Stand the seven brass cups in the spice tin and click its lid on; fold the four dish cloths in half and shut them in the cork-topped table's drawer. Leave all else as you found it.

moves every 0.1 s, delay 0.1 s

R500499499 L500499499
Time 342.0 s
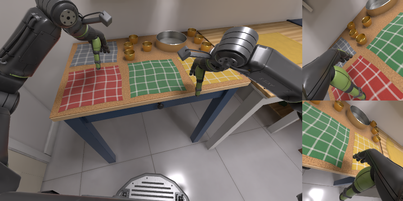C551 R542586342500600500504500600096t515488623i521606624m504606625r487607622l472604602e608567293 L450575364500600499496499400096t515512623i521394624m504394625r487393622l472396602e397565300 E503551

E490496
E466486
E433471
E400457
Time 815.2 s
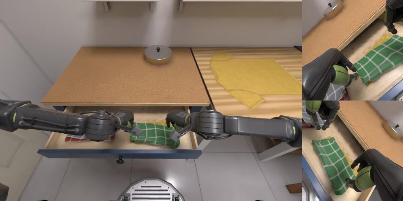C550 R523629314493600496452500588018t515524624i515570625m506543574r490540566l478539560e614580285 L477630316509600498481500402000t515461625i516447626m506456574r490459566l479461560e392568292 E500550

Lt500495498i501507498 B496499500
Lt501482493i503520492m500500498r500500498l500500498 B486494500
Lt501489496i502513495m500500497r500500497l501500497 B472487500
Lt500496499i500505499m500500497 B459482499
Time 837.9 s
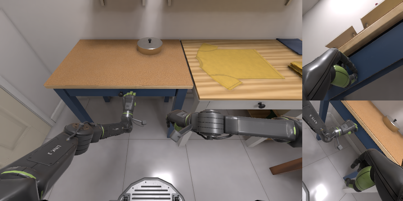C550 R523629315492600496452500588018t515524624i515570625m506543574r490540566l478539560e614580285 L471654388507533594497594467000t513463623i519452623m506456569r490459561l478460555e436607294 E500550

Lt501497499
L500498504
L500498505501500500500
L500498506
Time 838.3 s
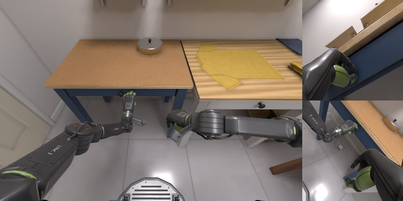C550 R523629315492600496452500588018t515524624i515570625m506543574r490540566l478539560e614580285 L471654389507533594497594467000t513462623i519452623m506456569r490459561l478460555e437608294 E500550

L500498506
L500497505501500500500
L499498504t502491497i501503499
L499499503t503477489i504520489l501500499
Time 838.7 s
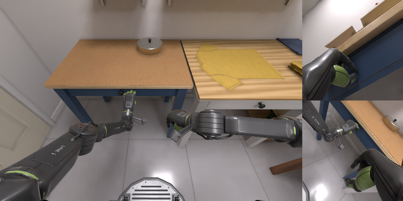C550 R523629315492600496452500588018t515524624i515570625m506543574r490540566l478539560e614580285 L471654391507532595497595468000t513460622i520450624m506456569r490459561l478460555e440608294 E500550

L499499505t504473486i505524486m500500497r499500497l501499498
L499499505501500499500t504482491i504515492
L499500505t505492497i504504499m500500497l500500498
L499498504t504513504i500483507m500500508r500501507l500502506
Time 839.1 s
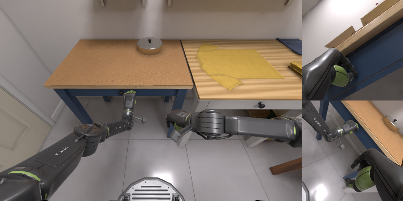C550 R523629315492600496452500588018t515524624i515570625m506543574r490540566l478539560e614580285 L471654393507531595498595469000t508453618i519458620m506456566r490459558l479459553e445609293 E500550

Lt504515505
L499497504
Lt504510503i499487505
Rt500494500i500507500 L498497503t504513502i498479506
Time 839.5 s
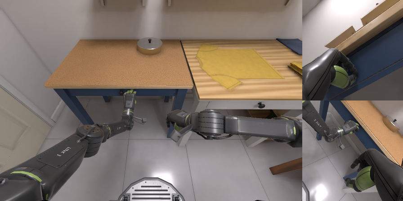C550 R523629315492600496452500588018t515524624i515570625m506543574r490540566l478539560e614580285 L471654393507531595498595469000t511466623i519456621m506456574r490460566l478461560e445609294 E500550

Rt500482500i500518500 L498498499500500501500t503520501i496458504
Rt500471500i500529500 L498497493499500501500t502529501i496446502
Rt500470498i500528498 L498495487499500500500t501533500i494428492
Rt500480498i500518498 L497494483499500500500t501528498i496434485
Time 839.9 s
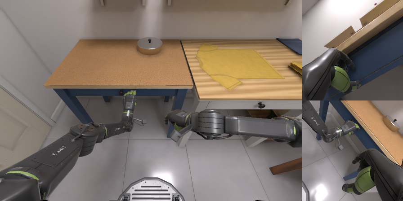C550 R522629315492600496452500588052t515502625i515593626m506543574r490540566l478539560e614580285 L472655389508533594497594467032t514490625i517428625m506456574r490460566l478461560e440608294 E500550

L497495481499500500500t500519498i497450482
L499493479499500500500t501509498i500477487e476492501
L499489475499500499500i500484491
L499488474500501499500t501500500i501489494
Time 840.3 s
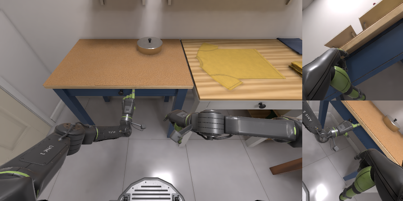C551 R523629314492600495452500588072t515488623i515605624m506543574r490540566l478539560e614580283 L471656380508537592496593463077t515513622i513386619m506456574r490460566l478461560e429606292 E500550

L498489476500501500500i501491495
L497490477498501500500i501493496
L496495475496501500500t500499501i501512507
L496493475495501500500i501515508e478491496
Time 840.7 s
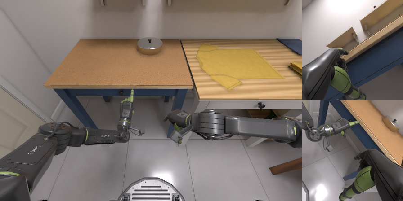C550 R523629314492600496452500588072t515488623i515605624m506543574r490540566l478539560e614580285 L471652371509540591496592460080t515513622i515379616m506456574r490460566l478461560e419603292 E500550

L496491474495501500500i500513507e478489497
L495489474495501500500
L495490473494501500500
L495489474494501500500
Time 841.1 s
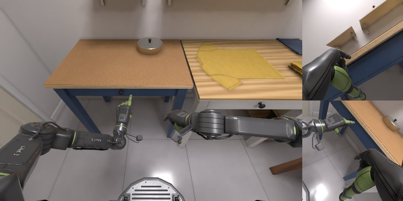C550 R523629314492600496452500588072t515488623i515605624m506543574r490540566l478539560e614580285 L469648359510548587496588452072t515512623i515394624m506456574r490460566l478461560e407598289 E500550

L495489474495501500500
L495489475495501500500e483490494
L496490474495501500500e484490494
L496489475495501500500e485491493
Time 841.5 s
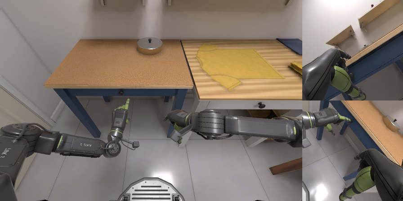C550 R523629315492600496452500588072t515488623i515605624m506543574r490540566l478539560e614580285 L467644348511555583495583445072t515512623i515394624m506456574r490460566l478461560e399594286 E500550

L496490475495501500500e486492492
L496491478495501500500
L497493483496500500500
L498495489498500500500
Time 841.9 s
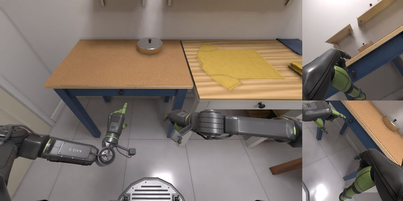C550 R523629315492600496452500588072t515488623i515605624m506543574r490540566l478539560e615580285 L466640338512561578495579439072t515512623i515394624m506456574r490460566l478461560e394591283 E500550

L499497494
hold
hold
hold
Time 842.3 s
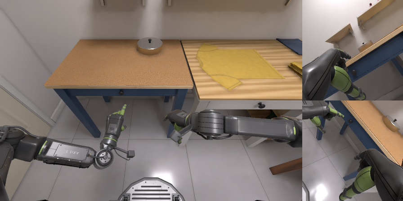C550 R523629315492600496452500588072t515488623i515605624m506543574r490540566l478539560e614580285 L466640337512561578495579439072t515512623i515394624m506456574r490460566l478461560e393591282 E500550

hold
hold
hold
hold
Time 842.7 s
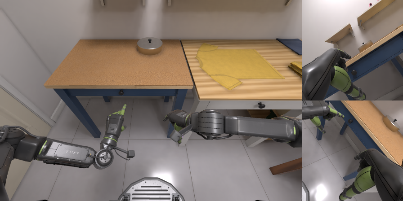C550 R523629315492600496452500588072t515488623i515605624m506543574r490540566l478539560e614580285 L466640337512561578495579439072t515512623i515394624m506456574r490460566l478461560e393591282 E500550

hold
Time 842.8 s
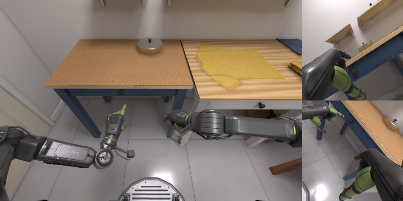C550 R523629315492600496452500588072t515488623i515605624m506543574r490540566l478539560e614580285 L466640337512561578495579439072t515512623i515394624m506456574r490460566l478461560e393591282 E500550

hold
hold
hold
hold
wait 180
done
